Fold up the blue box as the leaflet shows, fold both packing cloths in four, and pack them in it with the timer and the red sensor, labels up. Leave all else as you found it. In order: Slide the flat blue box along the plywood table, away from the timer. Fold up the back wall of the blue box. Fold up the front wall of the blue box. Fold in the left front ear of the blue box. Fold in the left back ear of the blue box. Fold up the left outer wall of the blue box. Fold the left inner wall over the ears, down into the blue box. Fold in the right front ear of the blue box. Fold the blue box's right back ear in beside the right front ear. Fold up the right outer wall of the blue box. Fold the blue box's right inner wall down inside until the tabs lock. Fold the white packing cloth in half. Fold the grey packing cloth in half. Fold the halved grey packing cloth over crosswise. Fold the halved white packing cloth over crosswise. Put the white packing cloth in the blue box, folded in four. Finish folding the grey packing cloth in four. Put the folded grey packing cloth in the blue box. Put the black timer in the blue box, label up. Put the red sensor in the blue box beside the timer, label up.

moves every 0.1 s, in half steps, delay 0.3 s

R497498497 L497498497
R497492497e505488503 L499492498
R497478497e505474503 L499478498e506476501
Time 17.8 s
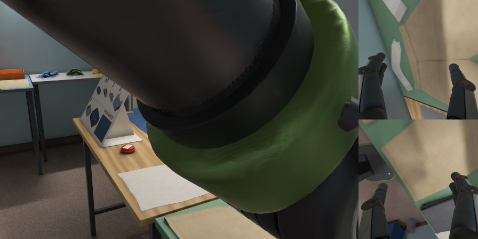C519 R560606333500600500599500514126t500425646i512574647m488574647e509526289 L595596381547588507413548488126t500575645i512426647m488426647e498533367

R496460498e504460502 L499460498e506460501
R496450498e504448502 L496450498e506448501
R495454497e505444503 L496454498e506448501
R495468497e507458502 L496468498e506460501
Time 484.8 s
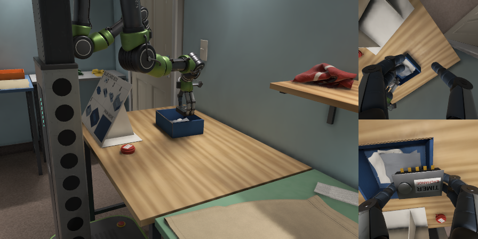C519 R504609600500600499540499408085t500449645i512552647m488552647e460539517 L452557657500600500535500594054t500536646i512465647m488465646e385539592

R476546553
R484560533
R492558514
R495546504
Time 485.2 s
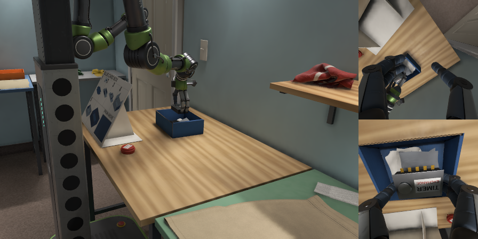C519 R498612613500600499540499408085t500449645i512552647m488552647e463537526 L452557657500600500535500594054t500536646i512465647m488465646e385539592

R498536499
R499530497
R499526497
R499522497
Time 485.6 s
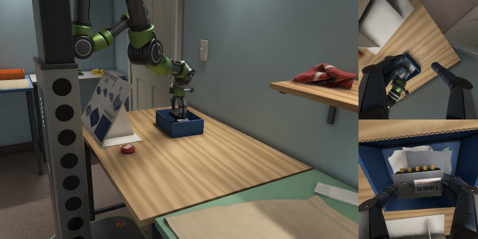C519 R497622616500600499540499408085t500449645i512552647m488552647e465536530 L452557657500600500535500594054t500536646i512465647m488465646e385539592

R499520497
R498516499
R498514499
R498510499
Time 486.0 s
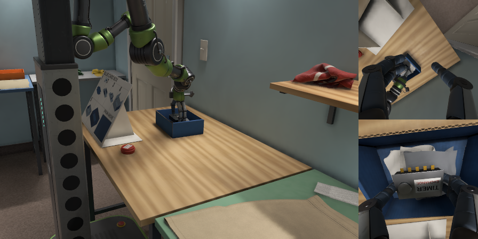C519 R497627616500600499540499408085t500449645i512552647m488552647e466535532 L452557657500600500535500594054t500536646i512465647m488465646e385539592

hold
hold
hold
R499500497
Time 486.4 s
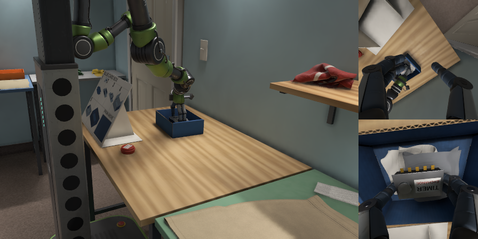C519 R496630616500600499540499408085t500450645i512552647m488552647e466535533 L452557657500600500535500594054t500536646i512465647m488465646e385539592

R499502497t500519500i500484500m500485500
R499504497t500515500i500487500m500488500
Rt500510500i500491500m500492500
R499502497t500504500i500497500m500497500
Rt500499500i500501500m500501500
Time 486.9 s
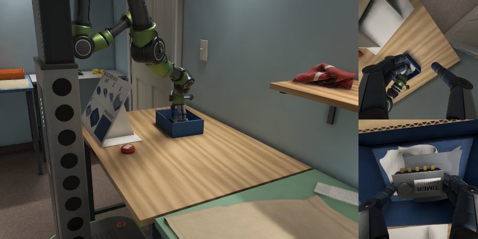C519 R497630616500600499540499408086t500449645i512552647m488552647e466535533 L452557657500600500535500594054t500536646i512465647m488465646e385539592

Rt500498500i500502500m500502500
hold
R498500499
Rt500498500i500502500m500502500
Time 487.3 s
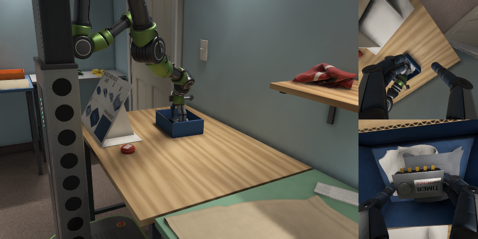C519 R497630616500600499540499408090t500447645i512554647m488554647e466535533 L452557657500600500535500594054t500536646i512465647m488465646e385539592

hold
Rt500498500m500501500
Rt500498500i500499500m500499500
Rt500496500i500501500m500501500
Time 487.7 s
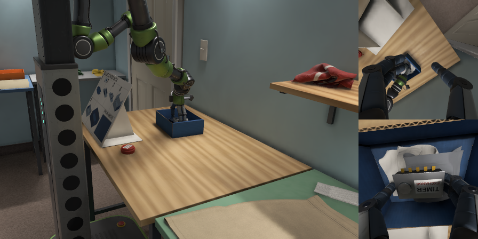C519 R496631616500600499540499408093t500445645i512556647m488556647e466535533 L452557657500600500535500594054t500536646i512465647m488465646e385539592

hold
Ri500502500m500502500
hold
hold
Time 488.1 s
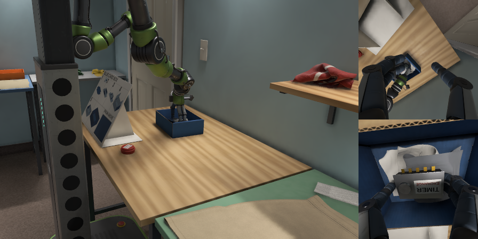C519 R496631616500600499540499408099t500441645i512557647m488557647e466535533 L452557657500600500535500594054t500536646i512465647m488465646e385539592

R499496497i500501500m500501500
R499494497
R499486497
R499478497
R501466498
R500454500
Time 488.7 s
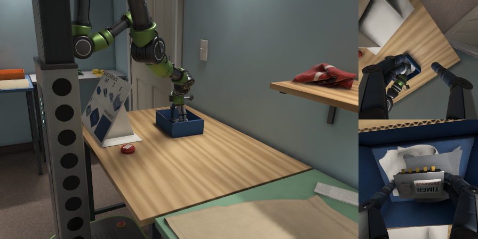C519 R496630616500600499540499408099t500441645i512558647m488558647e466535533 L452557657500600500535500594054t500536646i512465647m488465646e385539592

R500442500
R498436499t500502500i500498500m500498500
R499430497t500505501i500497500
R498428495t500504500m500497500
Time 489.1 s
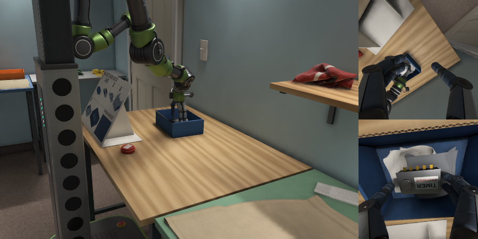C519 R497624616500600499540499408099t500441645i512558647m488558647e465536530 L452557657500600500535500594054t500536646i512465647m488465646e385539592

R495432477500498500500t500505500i500497500m500497500
R492438461500494500500t500513501i500490501m500490501
R492458461500494500500t500503500i500498500m500498500
Rt500497500
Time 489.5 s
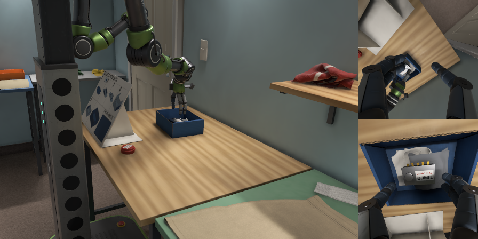C519 R497613616500600499540499408093t500445645i512555647m488555647e462537526 L452557657500600500535500594054t500536646i512465647m488465646e385539592

hold
hold
hold
hold
